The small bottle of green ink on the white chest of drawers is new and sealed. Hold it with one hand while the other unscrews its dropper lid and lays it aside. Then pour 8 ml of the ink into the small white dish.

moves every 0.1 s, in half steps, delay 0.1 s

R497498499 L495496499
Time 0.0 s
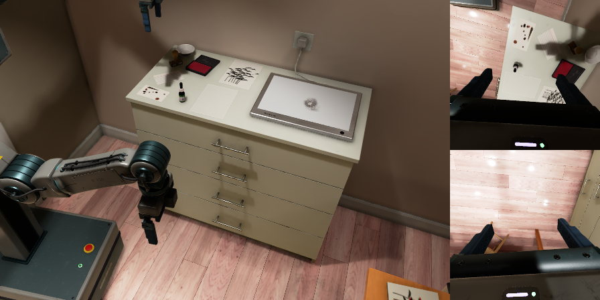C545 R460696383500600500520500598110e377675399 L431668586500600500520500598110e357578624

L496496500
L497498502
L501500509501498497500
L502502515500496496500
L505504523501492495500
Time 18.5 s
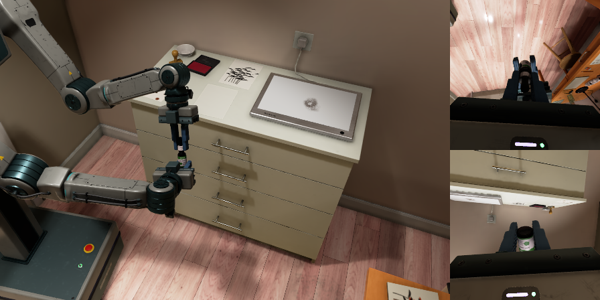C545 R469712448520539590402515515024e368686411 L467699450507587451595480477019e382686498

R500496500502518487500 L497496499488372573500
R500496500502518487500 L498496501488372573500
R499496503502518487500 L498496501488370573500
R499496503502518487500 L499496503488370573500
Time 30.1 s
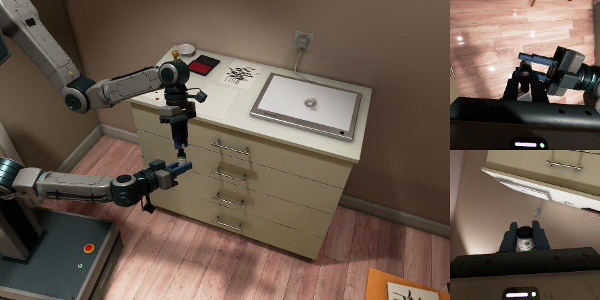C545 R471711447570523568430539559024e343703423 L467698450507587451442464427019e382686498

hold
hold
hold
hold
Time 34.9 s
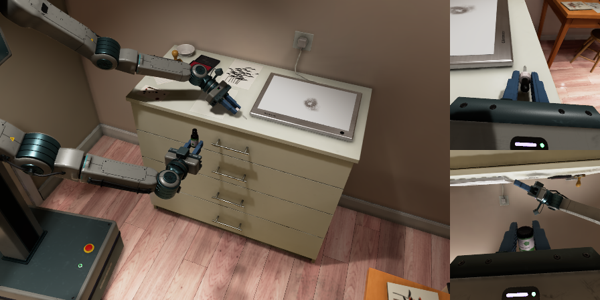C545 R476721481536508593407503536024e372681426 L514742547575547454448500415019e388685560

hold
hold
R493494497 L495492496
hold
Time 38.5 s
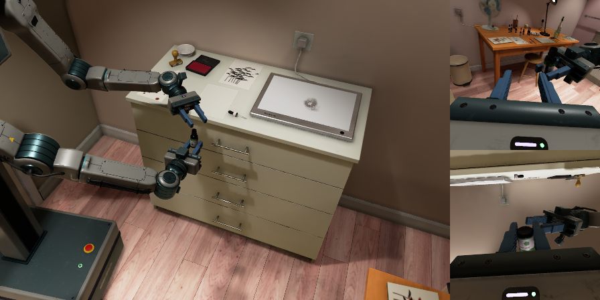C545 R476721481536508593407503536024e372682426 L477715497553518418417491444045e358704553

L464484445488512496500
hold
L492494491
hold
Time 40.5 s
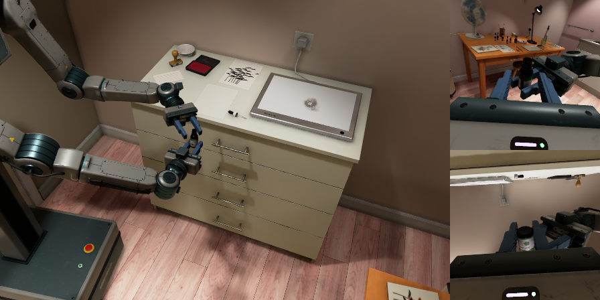C545 R476721480536508593407503536024e372682426 L474712479547509412413489452045e358706542

L513500467
L506498480
hold
hold
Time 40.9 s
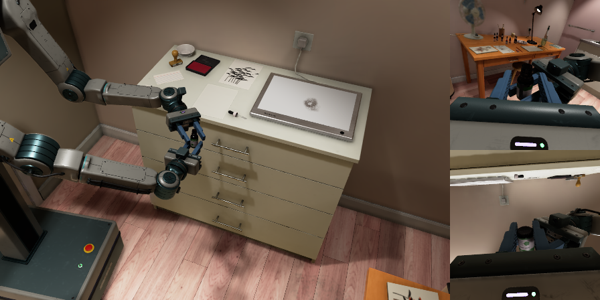C545 R476721480536508593407503536024e372682426 L476713473547509412413489452045e361705536

L497498499500500500460
L497498499500500500460
L497498499500500500460
hold
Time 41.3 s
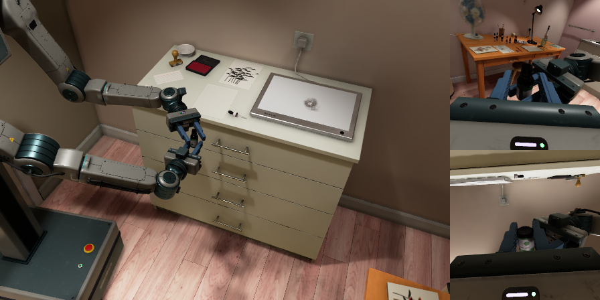C545 R476721480536508593407503536024e372682426 L476713473547509412413489452045e361705536

hold
L497498499500500500470
hold
hold
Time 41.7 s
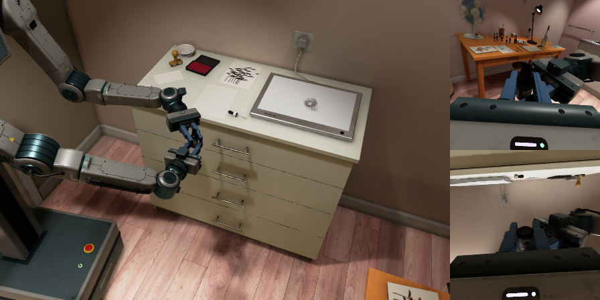C545 R476721480536508593407503536024e372681426 L476713473547509412413489453024e361705536

R496494498500500500522
hold
hold
hold
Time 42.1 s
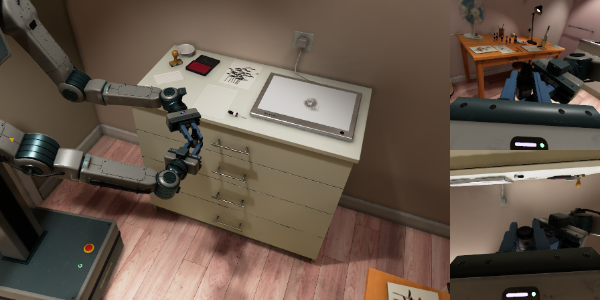C545 R476721480536508593407503536024e372682426 L476713473547509412413489453024e361705536

hold
hold
L497494499
R493498492 L490492511
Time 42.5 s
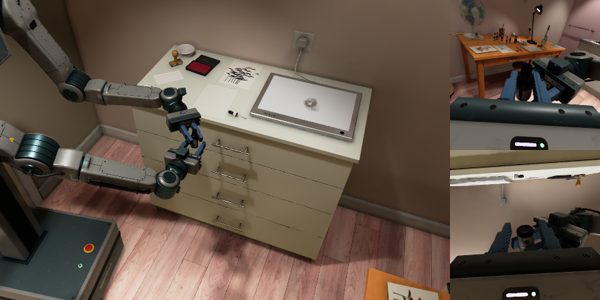C545 R476720480536508593407503536046e372682426 L476713473547509412413489452024e361705536

R489498481 L485488525
R483500464 L478488548503500501500
R477500451 L475488571503498501500
R474502441 L479498597504494502500
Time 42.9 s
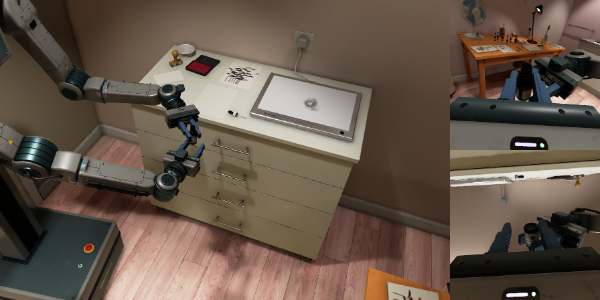C545 R475721477536508593407503536046e370683425 L475712478547510412413489452024e359706539

R473500439 L485508622507492503500
R476500449 L490512637508488505500
R482500462 L489514644508488505500
R489498478 L489512644508488505500
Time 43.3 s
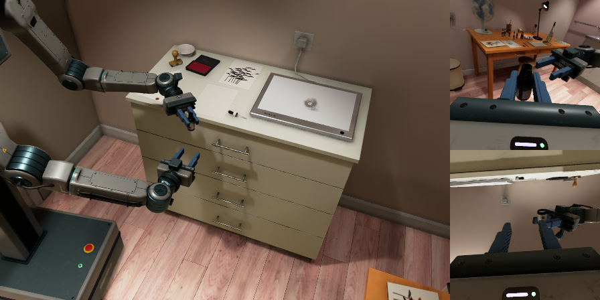C545 R471722468536508593407503536046e365688421 L472714497551514415415489448024e355705554

R493498488 L488510645510488505500
L486506647510488505500
L486502647511486507500
L483498646511486507500
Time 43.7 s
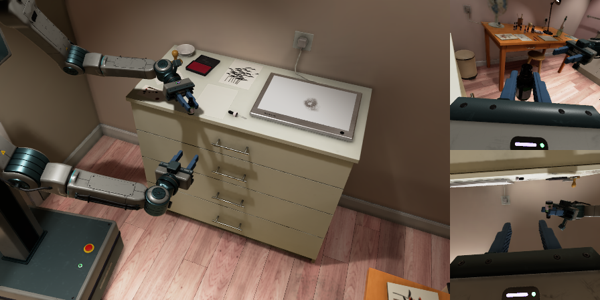C545 R470722466536508593407503536046e364689420 L471716521556520419420489442024e350700572

L483496646512486509500
L483494646512486509500
L485492645514486508500
L486490647515484510500
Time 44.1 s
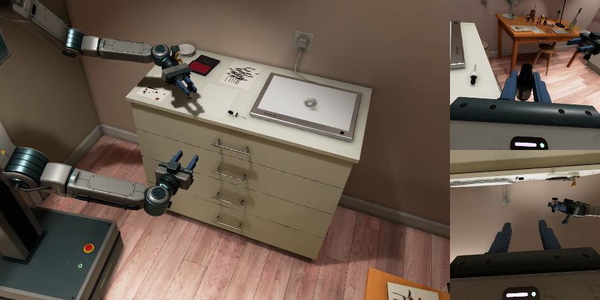C545 R470722466536508593407503536046e364689420 L468716546561528426425489435024e345692590

L486488647515484510500
L487488648516482511500
L489488647516482511500
L492490648518480510500
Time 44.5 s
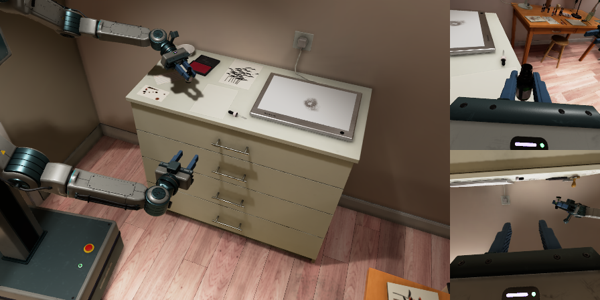C545 R470722466536508593407503536046e364689420 L467715570565538434432491427024e342679606

L493492650518478510500
L493496650520476509500
L491498651520476509500
L489502652520474509500
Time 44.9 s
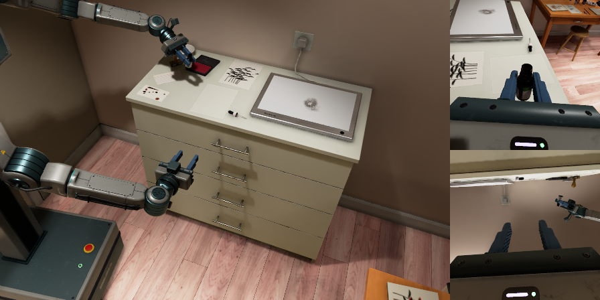C545 R470722466536508593407503536046e364689420 L466714594570548447441495419024e340666617

L486504651520474509500
L484508650520472509500
L479512651520472509500
L474516649521472511500
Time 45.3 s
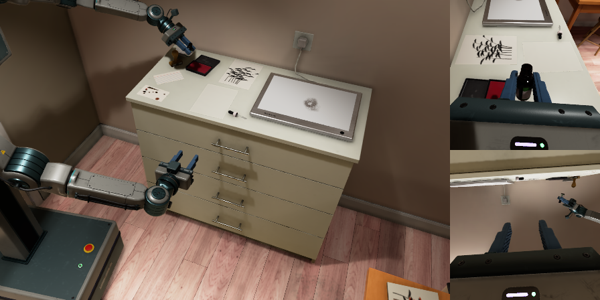C545 R470722466536508593407503536046e364689420 L464716619573557463454501411024e339656623

L468520648521472511500
L462526645521472511500
L453530643520472509500
L446536638518472510500
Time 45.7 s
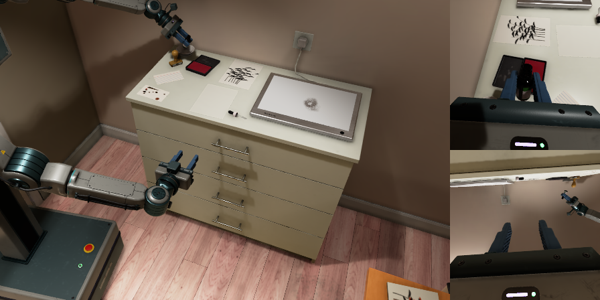C545 R470722466536508593407503536046e364689420 L459720643574564481468509406024e339651625

L440540632518472510500
L441538615516474511500
L447534593515478510500
L462520561
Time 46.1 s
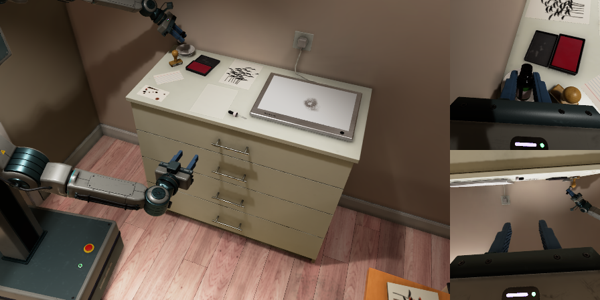C545 R470722466536508593407503536046e364689419 L451727664572570498481517403024e338651626

hold
hold
hold
hold
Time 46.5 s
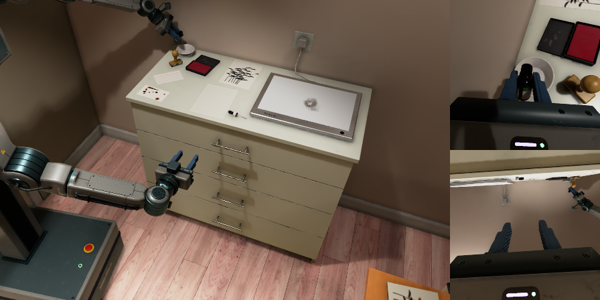C545 R470722466536508593407503536046e364689419 L447729670570571503485519403024e338652625

hold
hold
hold
R499498498 L496494498
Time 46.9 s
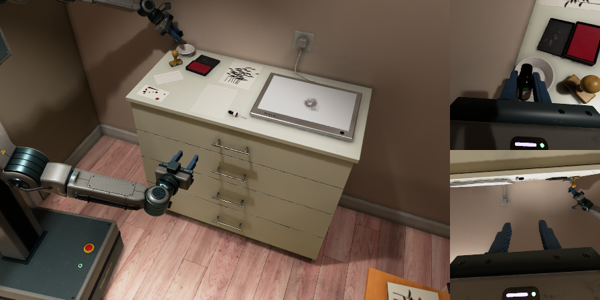C545 R470722466536508593407503536046e364689419 L447729670570571503485519403024e338652625

hold
hold
hold
hold
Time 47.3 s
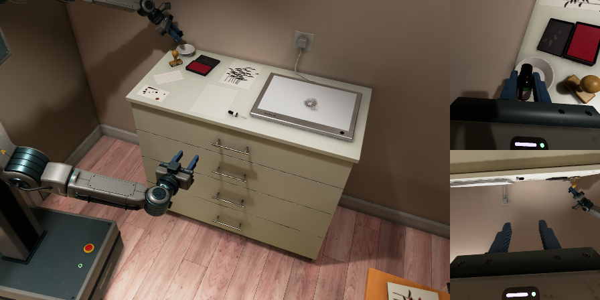C545 R471722466536508593407503536046e364689419 L447729670570571503485519403024e338652625

L495498499502500508500
L493502500508500516500
L491506501514500527500
L489510505517500536500
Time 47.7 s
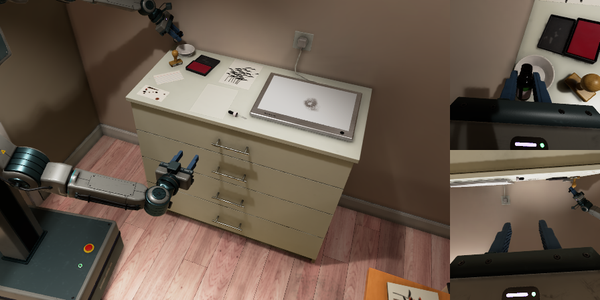C545 R471722466536508593407503536046e364689419 L447730670567574504484520403024e338652625

L485514507519498540500
L485514507522498543500
L485514507522498543500
L487512506522500543500
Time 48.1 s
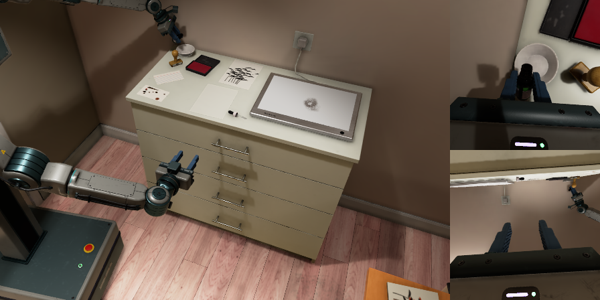C545 R471722466536508593407503536046e364689419 L446733671549586513479526406024e342654624

L487510506522500543500
L488508503522500543500
L488506503522500543500
L489504502520500541500
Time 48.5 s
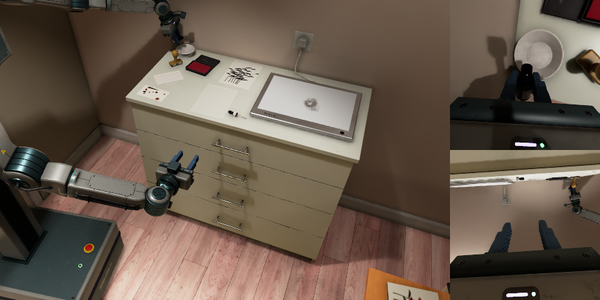C545 R471722466536508593407503536046e364689419 L444735672530593522472531409024e350659619

L491502501519500535500
L493500500516500530500
L492500498514500527500
L493496500513500525500
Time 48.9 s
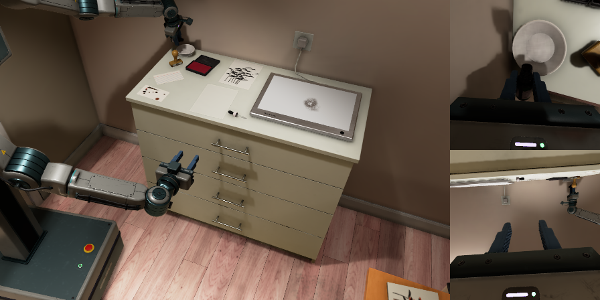C545 R471722466536508593407503536046e364689419 L443736673508594533465534413024e359663612

L493496497512500523500
L495494499512500523500
L495494499512500523500
L495492499511500522500
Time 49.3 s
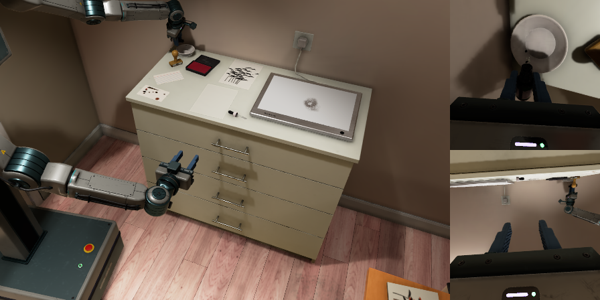C545 R471722466536508593407503536046e364689419 L443736673496592539460534415024e367665607

L496492498510500520500
L495492499508500516500
hold
L496496498503498505500
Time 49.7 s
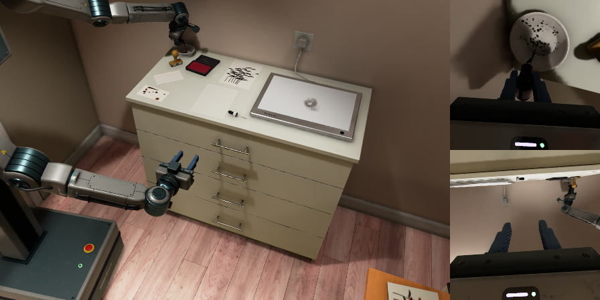C545 R471722466536508593407503536046e364689419 L442736673486589543457534416024e374665603

L496494498
hold
hold
hold
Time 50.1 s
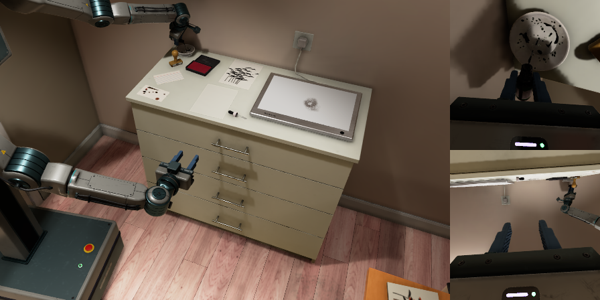C545 R471722466536508593407503536046e364689419 L442736673484588544457534416024e376664601

hold
hold
hold
hold
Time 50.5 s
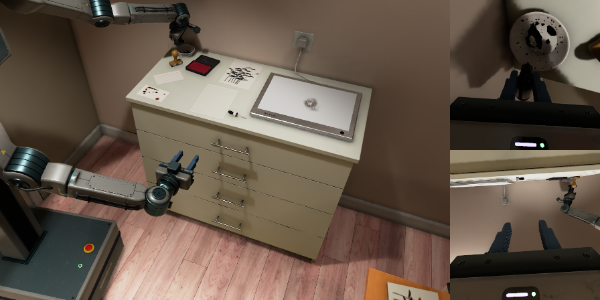C545 R471722466536508593407503536046e364689419 L442736673484588544457534416024e376664602

hold
hold
hold
hold
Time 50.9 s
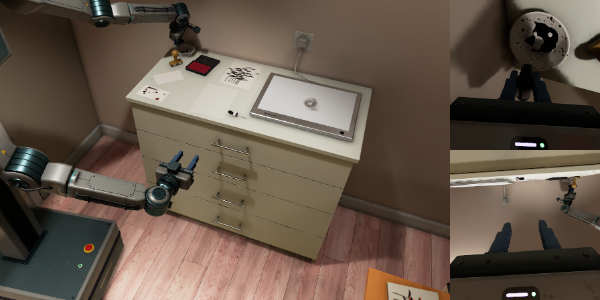C545 R471722466536508593407503536046e364689419 L442736673484588544457534416024e376664602

L496496498498500492500
L498498497492500484500
L498498497488500472500
L499496498484502465500
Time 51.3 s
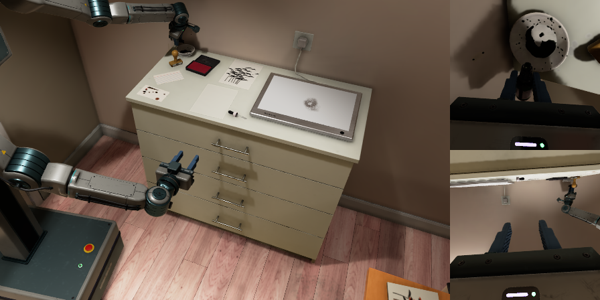C545 R471722466536508593407503536046e364689419 L443736673489590542459534416024e374665603

L500496496482502462500
L500494496481502460500
L503490493480500459500
L503488493481500460500
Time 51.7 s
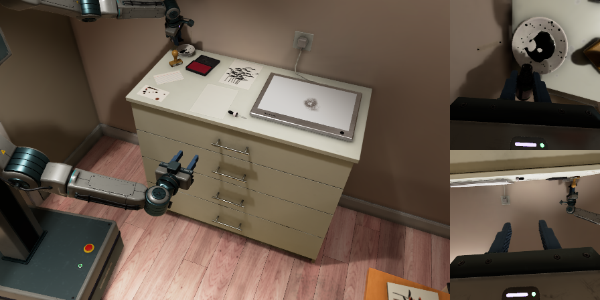C545 R470722466536508593407503536046e364689419 L443736673508594533465534413024e362664611

L503486493483500464500
L504486495486500469500
hold
L500492496495500489500
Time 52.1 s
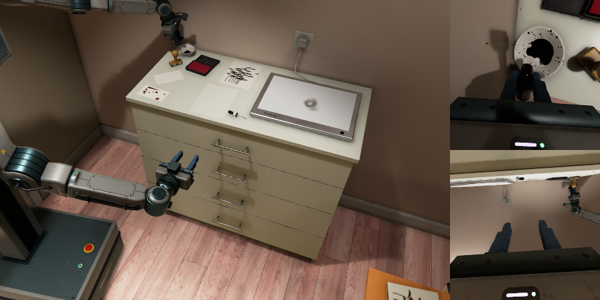C545 R471722466536508593407503536046e364689419 L444735672526593524472532410024e352660617

hold
L496494498
hold
hold
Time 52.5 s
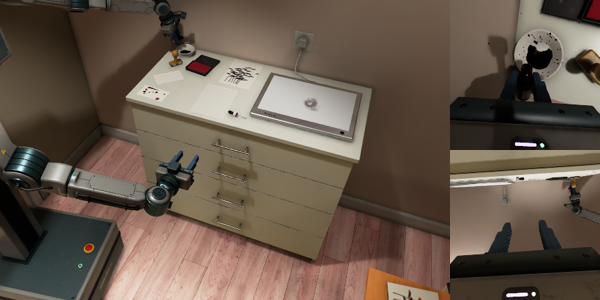C545 R471722466536508593407503536046e364689419 L444735672529593523472531409024e350659619

hold
hold
hold
hold
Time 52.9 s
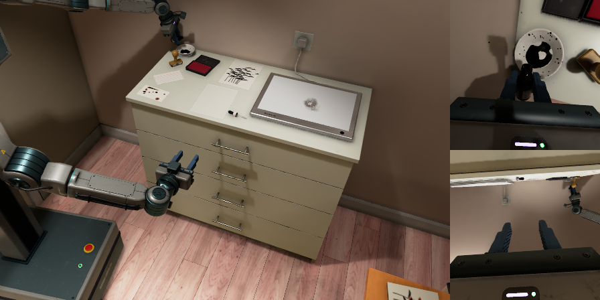C545 R471722466536508593407503536046e364689419 L444735672529593523472531409024e350659619

hold
hold
hold
hold
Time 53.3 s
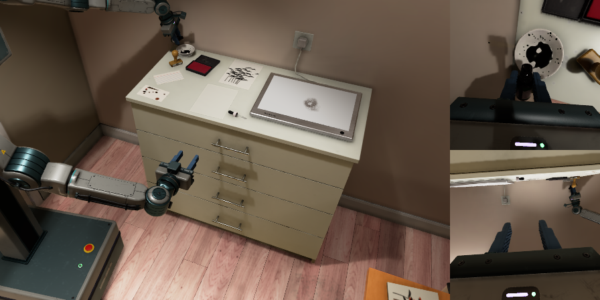C545 R471722466536508593407503536046e364689419 L444735672529593523472531409024e350659619

hold
hold
hold
hold
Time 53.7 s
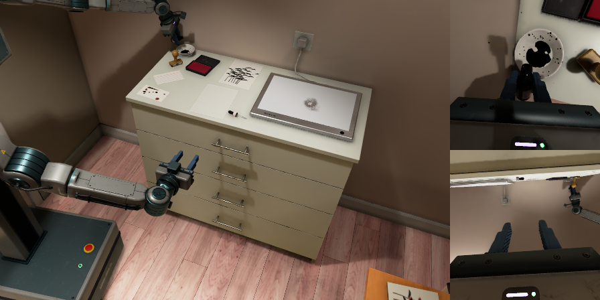C545 R471722466536508593407503536046e364689419 L444735672529593523472531409024e350659619

hold
hold
hold
hold
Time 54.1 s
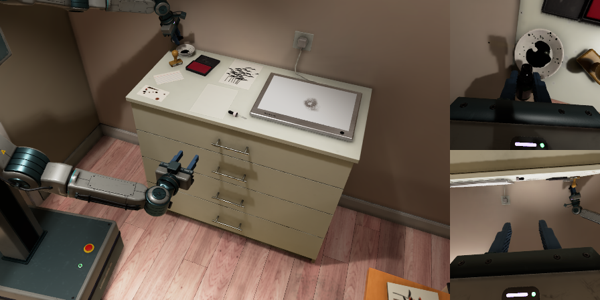C545 R471722466536508593407503536046e364689419 L444735672529593523472531409024e350659619

hold
hold
hold
hold
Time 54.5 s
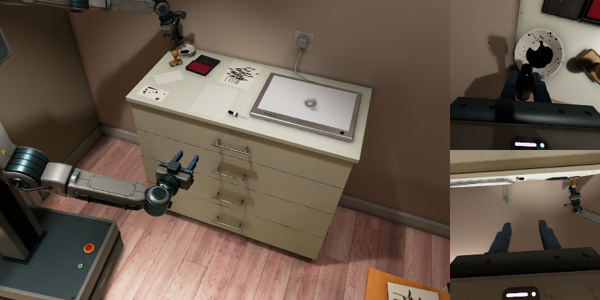C545 R471722466536508593407503536046e364689419 L444735672529593523472531409024e350659619

hold
hold
hold
hold
